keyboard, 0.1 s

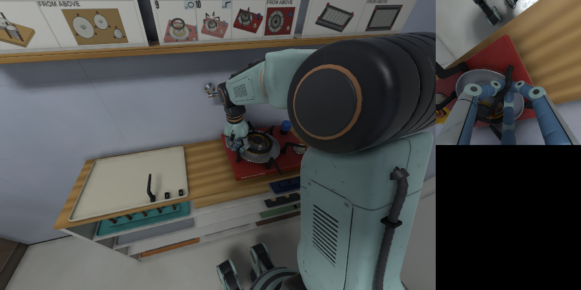R 87 460 441, 17 98 -2, -68 13 72, 3, tips 0 -14 146, 5 5 146, -6 5 145. Base. Head -23 45. Camera 584, 0 71 71, 100 0 0

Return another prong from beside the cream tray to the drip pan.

-
